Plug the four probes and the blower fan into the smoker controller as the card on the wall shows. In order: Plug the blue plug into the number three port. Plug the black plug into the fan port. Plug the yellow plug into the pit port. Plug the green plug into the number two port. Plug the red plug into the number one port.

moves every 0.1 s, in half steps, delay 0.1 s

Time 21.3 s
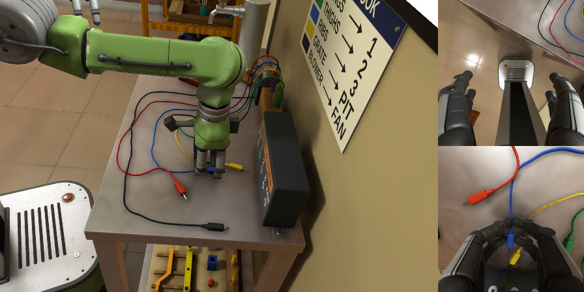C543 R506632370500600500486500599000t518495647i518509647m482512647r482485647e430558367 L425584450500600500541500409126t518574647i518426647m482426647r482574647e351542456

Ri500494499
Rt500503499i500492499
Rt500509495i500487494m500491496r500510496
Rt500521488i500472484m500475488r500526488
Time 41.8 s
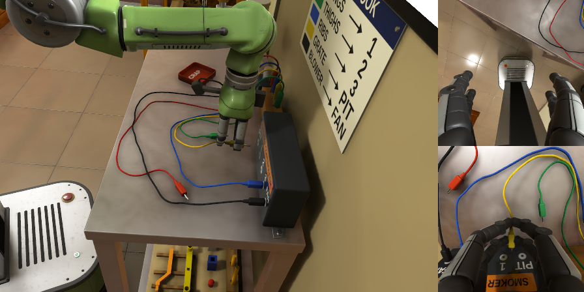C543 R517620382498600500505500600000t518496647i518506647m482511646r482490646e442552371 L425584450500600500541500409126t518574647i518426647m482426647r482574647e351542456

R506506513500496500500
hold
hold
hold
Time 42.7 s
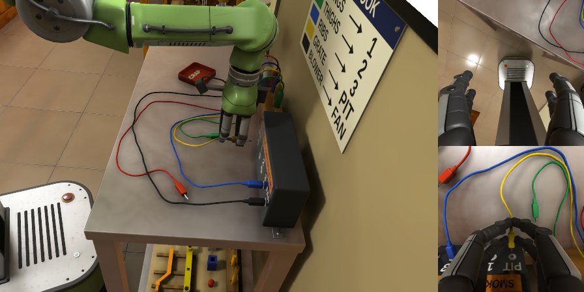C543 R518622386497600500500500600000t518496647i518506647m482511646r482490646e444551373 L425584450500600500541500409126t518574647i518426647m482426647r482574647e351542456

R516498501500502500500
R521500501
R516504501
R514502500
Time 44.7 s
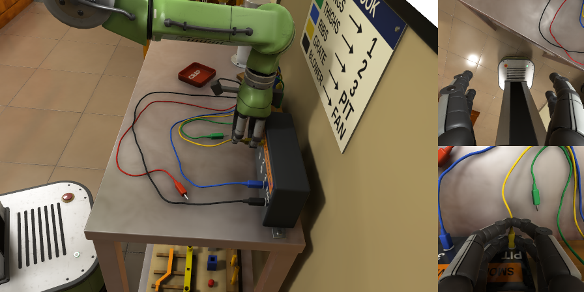C543 R525622386497600500501500600000t518496647i518506647m482512646r482490646e453545374 L425584450500600500541500409126t518574647i518426647m482426647r482574647e351542456

hold
hold
R497498501t500526482i500462472m500464477r500537475
Rt500511492i500480487m500479489r500521488
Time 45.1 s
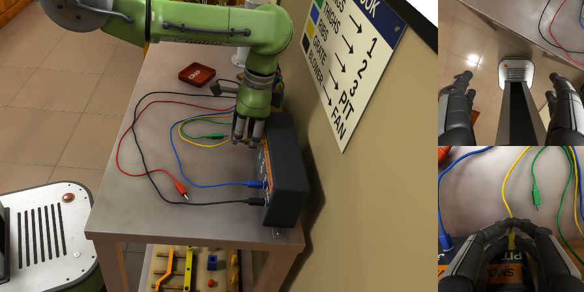C543 R525622386497600500501500600000t518496647i518506647m482512646r482490646e452546374 L425584450500600500541500409126t518574647i518426647m482426647r482574647e351542456

Rt500492498i500503497m500499498r500500498
Rt500486500i500513500m500507501r500492500
R498498499t500485501i500516501m500508501r500492500
Rt500491502i500513502m500507502r500492501
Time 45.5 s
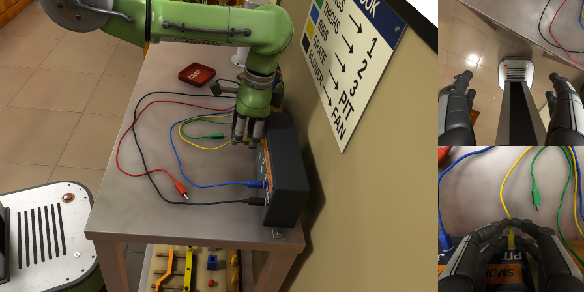C543 R525622386497600500501500600003t518489645i518508645m482513646r482487646e452546374 L425584450500600500541500409126t518574647i518426647m482426647r482574647e351542456

Rt500498500i500505500m500503500r500497500
Ri500500501
R497496501t500498500i500502500m500502500r500498500
R494488501t500495500i500504500m500505500r500495500
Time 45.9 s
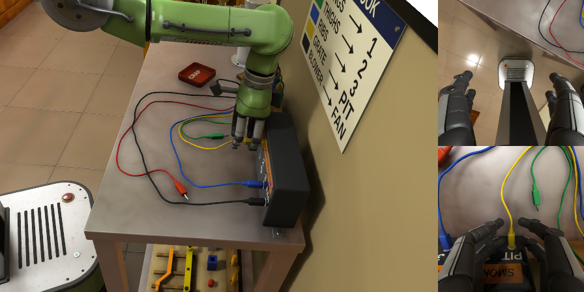C543 R525622386497600500501500600023t518481646i518520647m482519646r482481646e452546374 L425584450500600500541500409126t518574647i518426647m482426647r482574647e351542456

R488476504
R473464513500496500500m500503500r500497500
R456458524500492500500
R440468538499488497500
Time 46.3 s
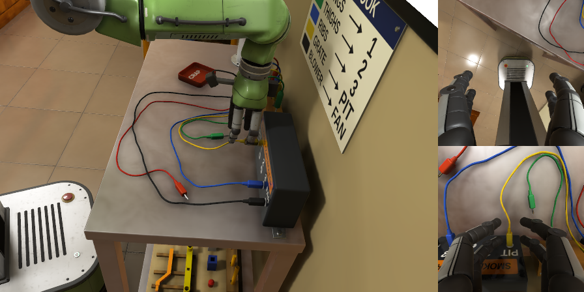C543 R522617388497600500499500600031t518476646i518524647m482524647r482476646e449547374 L425584450500600500541500409126t518574647i518426647m482426647r482574647e351542456

R435488547499486497500
R438518546501484498500
R450538537501486498500
R466550524500488500500
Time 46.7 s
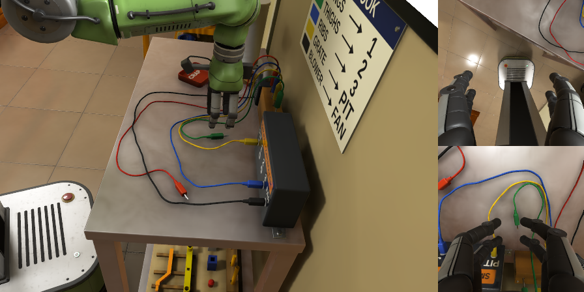C543 R510617397500600500489500599032t518476646i518524647m482524647r482476646e437553375 L425584450500600500541500409126t518574647i518426647m482426647r482574647e351542456

R483548513500490500500
R492536505
R494522501501498498500
hold
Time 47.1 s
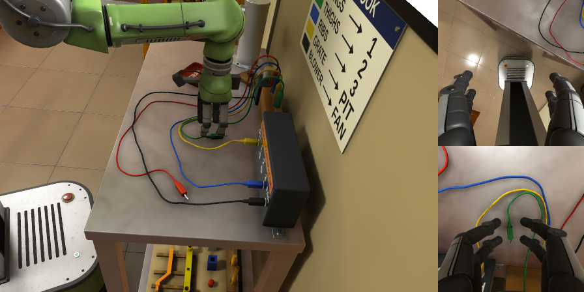C543 R507626399500600500484500599032t518476646i518524647m482524647r482476646e433555376 L425584450500600500541500409126t518574647i518426647m482426647r482574647e351542456

hold
R498498499
hold
hold
R499512497500496500500t500503500i500497500m500497500r500502500
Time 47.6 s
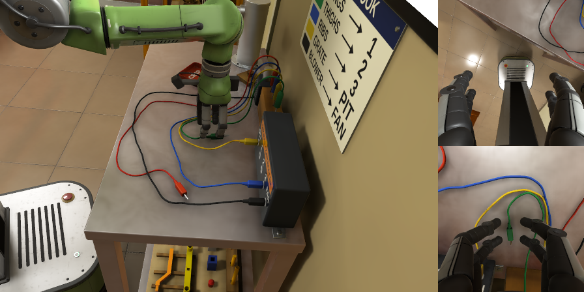C543 R506626399500600500483500599032t518476646i518524647m482524647r482476646e433556376 L425584450500600500541500409126t518574647i518426647m482426647r482574647e351542456

R500522496500494500500t500505500i500495500m500495500r500504500
R500524496500494500500i500495500r500504500
R501518498500494500500t500505500i500495500m500495500r500504500
R498514499t500505500i500495500m500495500r500504500
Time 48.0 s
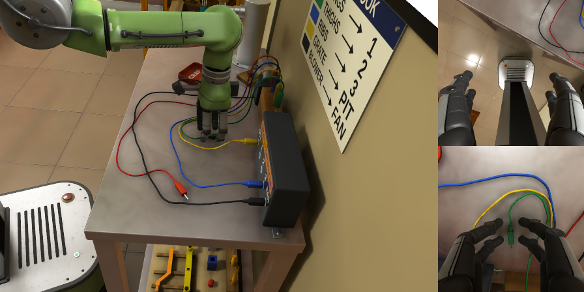C543 R507630399500600500480500598024t518480646i518520647m482520647r482479646e434556376 L425584450500600500541500409126t518574647i518426647m482426647r482574647e351542456

Rt500505500i500495500m500495500r500504500
Rt500505500i500495500m500495500r500504500
Rt500505500i500495500m500495500r500504500
Rt500505500i500495500m500495500r500504500
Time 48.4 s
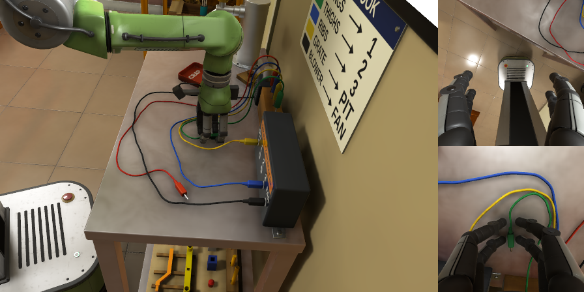C543 R507632399500600500479500598012t518486646i518515647m482515647r482483646e434556376 L425584450500600500541500409126t518574647i518426647m482426647r482574647e351542456

Rt500505500i500495500m500495500r500504500
Rt500505500i500495500m500499500r500500501
Rt500505500i500495500m500501500r500499500
Rt500505500i500494500
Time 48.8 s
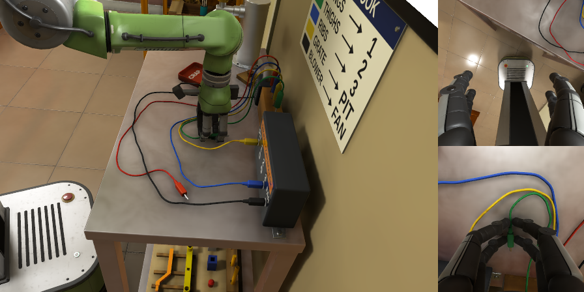C543 R507632399500600500479500598001t518492647i518509647m482512647r482485647e434556376 L425584450500600500541500409126t518574647i518426647m482426647r482574647e351542456

Rt500506500i500494500
Rt500503499i500495499
Rt500514493i500481490m500482492r500518493
Rt500525485i500466478m500467482r500533483
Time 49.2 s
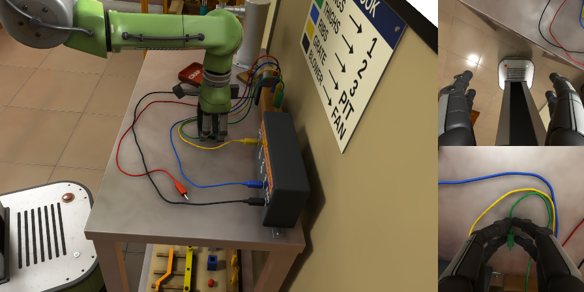C543 R507631398500600500479500598000t518494648i518508648m482513647r482484647e434556376 L425584450500600500541500409126t518574647i518426647m482426647r482574647e351542456

Rt500532478i500457467m500459472r500542473
Rr500540473
Rt501529480i500459469
hold
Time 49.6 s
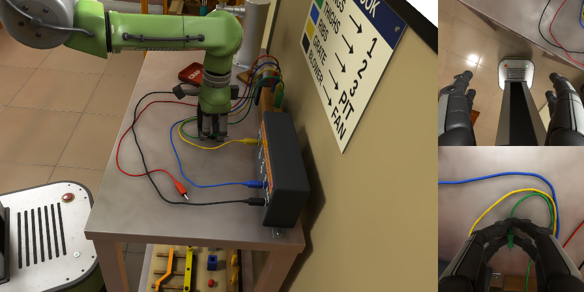C543 R507632398500600500479500598000t518496646i518506647m482509646r482488646e434556376 L425584450500600500541500409126t518574647i518426647m482426647r482574647e351542456

hold
R498490499
R498476499
R502454494500502500500
R503438483500504500500
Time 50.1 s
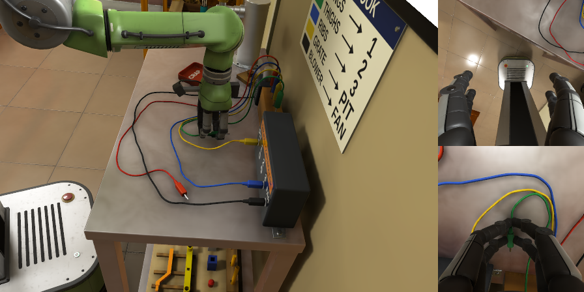C543 R507629398500600500479500598000t518496647i518506647m482509646r482488646e434556376 L425584450500600500541500409126t518574647i518426647m482426647r482574647e351542456

R509434468500508500500
R513442454501510503500
R520458439501510503500
R520474430499510502500
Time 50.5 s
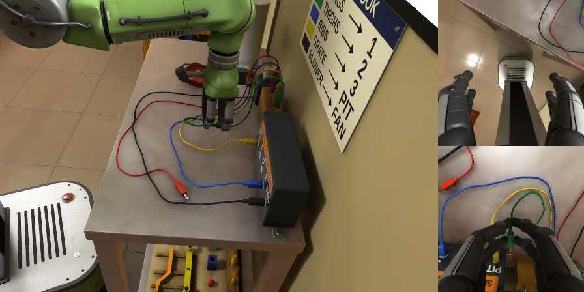C543 R509616391499600501484499599000t518496647i518506647m482509646r482488646e434554374 L425584450500600500541500409126t518574647i518426647m482426647r482574647e351542456

R522488424499510502500
R524498425499510502500
R523510427499510502500
R521518433499510502500
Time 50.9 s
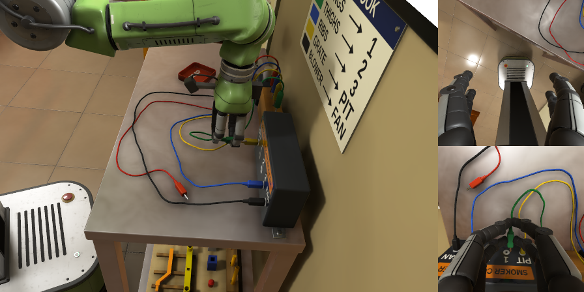C543 R514615375498600501491499600000t518496647i518506647m482509646r482488646e438552369 L425584450500600500541500409126t518574647i518426647m482426647r482574647e351542456

R518524450
R514528466498504499500
R506526483
R502518494
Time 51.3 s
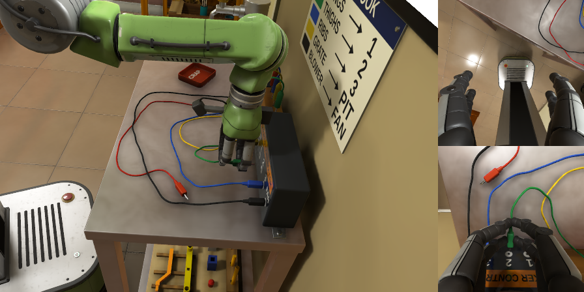C543 R518620365497600500496499600000t518496646i518506647m482509646r482488646e442551365 L425584450500600500541500409126t518574647i518426647m482426647r482574647e351542456

hold
hold
R497498501
hold
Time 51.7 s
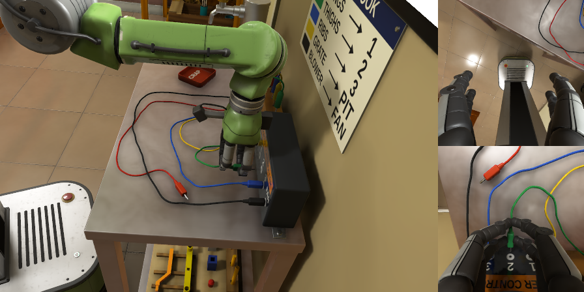C543 R518622365497600500496500600000t518496646i518506647m482509646r482488646e443551365 L425584450500600500541500409126t518574647i518426647m482426647r482574647e351542456

hold
R507496500
R516496501
R519498500500498500500
R516502501
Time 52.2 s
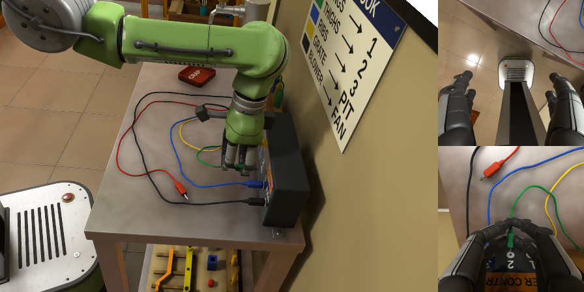C543 R520622365497600500496500600000t518496646i518506647m482509646r482488646e445550365 L425584450500600500541500409126t518574647i518426647m482426647r482574647e351542456

R512502500
R512498500
R516496501r500540474
R521494501
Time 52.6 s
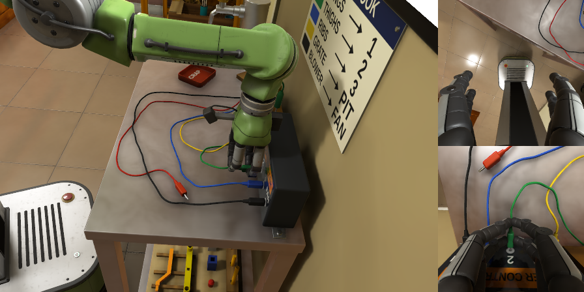C543 R523622365497600500495500600000t518496646i518506647m482510646r482488646e448548365 L425584450500600500541500409126t518574647i518426647m482426647r482574647e351542456

R522494499
R522492499
R520490498499500497500
R523490498
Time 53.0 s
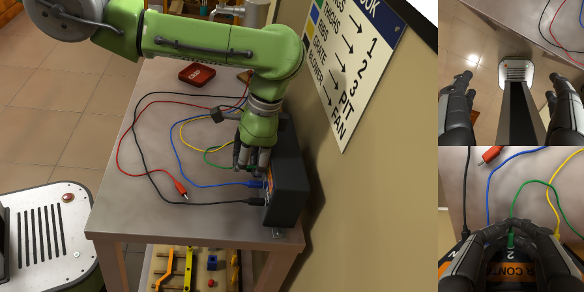C543 R526622365496600500495500600000t518497646i518506647m482510646r482488646e452546365 L425584450500600500541500409126t518574647i518426647m482426647r482574647e351542456

hold
R523490498
hold
hold
R507496500
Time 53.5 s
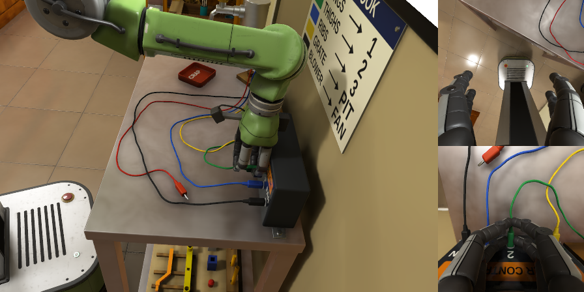C543 R526622365496600500496500600000t518497646i518506647m482510646r482488646e453545365 L424583450500600500541500409126t518574647i518426647m482426647r482574647e351542456

R494500501
R493502500
Rt500529480
hold
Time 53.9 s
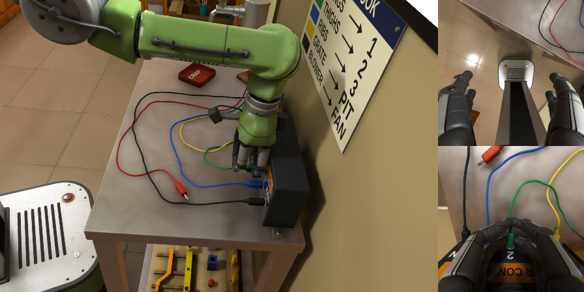C543 R525622365498600500495500600000t518496646i518506647m482510646r482488646e451547365 L425584450500600500541500409126t518574647i518426647m482426647r482574647e351542456

hold
Rt500525483i500463473m500464476r500536477
R499500502t500510492i500480487m500480489r500521489
Rt500492499i500503498m500501499r500502499
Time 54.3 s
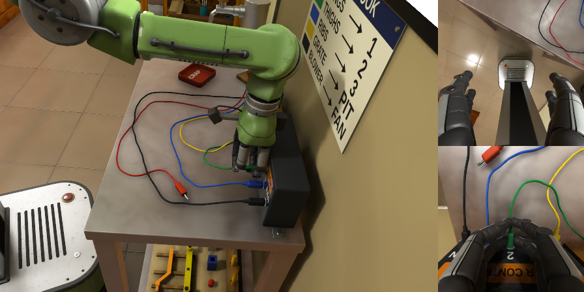C543 R525622365498600500495500600000t518496646i518506647m482510646r482488646e450547365 L425584450500600500541500409126t518574647i518426647m482426647r482574647e351542456

Rt500486500i500513500m500509501r500494501
Rt500485501i500516501m500510501r500494501
Rt500491501i500514502m500509501r500494501
Rt500498500i500505500m500503500r500497500
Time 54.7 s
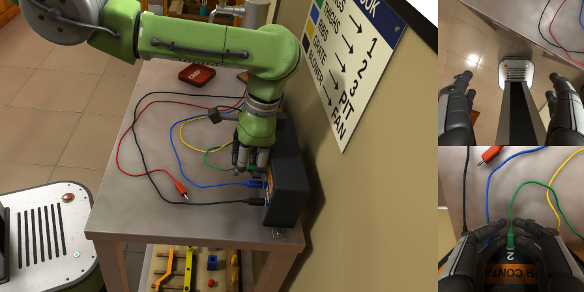C543 R525623365498600500495500600015t518484646i518515646m482516646r482484646e450547365 L425584450500600500541500409126t518574647i518426647m482426647r482574647e351542456

R498496499t500501500i500500501r500499500
R496494500i500498500r500501500
R491484499m500499500
R484472499500502500500
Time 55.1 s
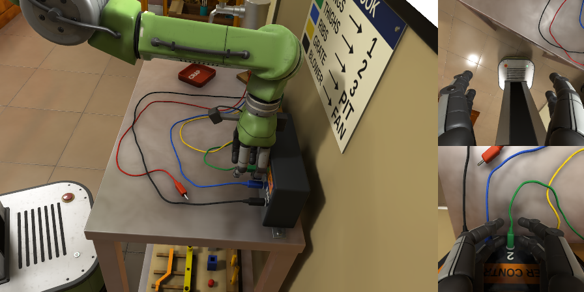C543 R525622365497600500495500600022t518481646i518519647m482520646r482481647e450547365 L425584450500600500541500409126t518574647i518426647m482426647r482574647e351542456

R469466497500510500500
R458468495500522500500
R454476494500532500500
R454482494500536500500
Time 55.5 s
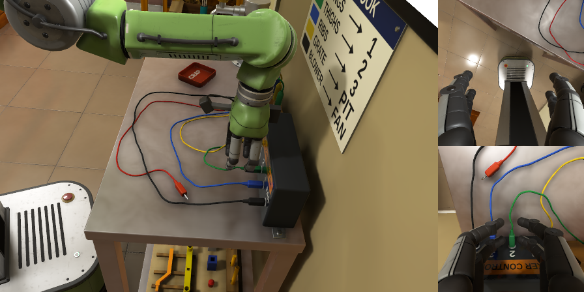C543 R520616364498600500503500600021t518482646i518519647m482519646r482482647e444550365 L425584450500600500541500409126t518574647i518426647m482426647r482574647e351542456

R455490493500538500500
R455494493498538499500
R452498493497538501500
R452498493500540500500
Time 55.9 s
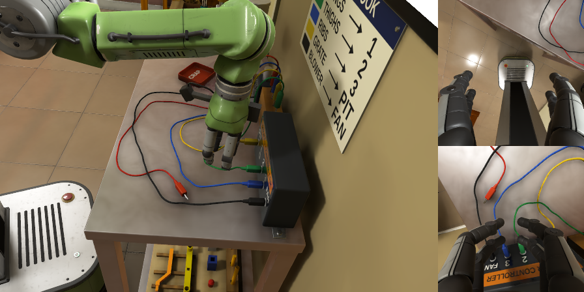C543 R511614363499600500529500596021t518482646i518519647m482519646r482482647e434554364 L425584450500600500541500409126t518574647i518426647m482426647r482574647e351542456

R453500492500540500500
R453502492500538500500
R455506493500538500500
R457510494500538500500
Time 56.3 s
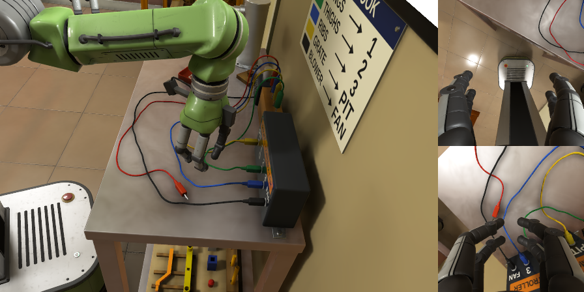C543 R501614361500600500555500584021t518482646i518519647m482519646r482482647e425558364 L425584450500600500541500409126t518574647i518426647m482426647r482574647e351542456

R458516495500538500500
R463522495500536500500
R472524496500530500500
R481524497498524499500
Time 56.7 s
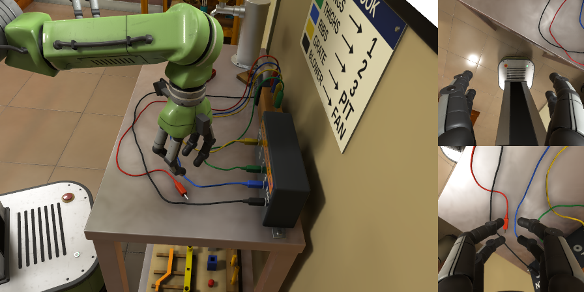C543 R493617360500600501576500565021t518482646i518519647m482519646r482482647e416560364 L425584450500600500541500409126t518574647i518426647m482426647r482574647e351542456

R491520499498514499500
R494520498500506500500
R498512499
hold
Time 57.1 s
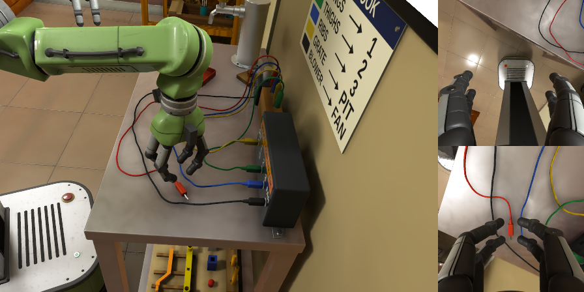C543 R491622360500600500583500556021t518482646i518519647m482519646r482482647e414562364 L425584450500600500541500409126t518574647i518426647m482426647r482574647e351542456

hold
hold
hold
R499514502
R498530503
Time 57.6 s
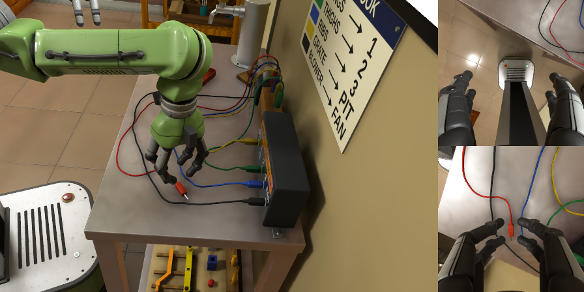C543 R491623360500600500583500556021t518482646i518519647m482519646r482482647e414562364 L425584450500600500541500409126t518574647i518426647m482426647r482574647e351542456

R498536503500498500500
R497530501
R498516499
R497506501
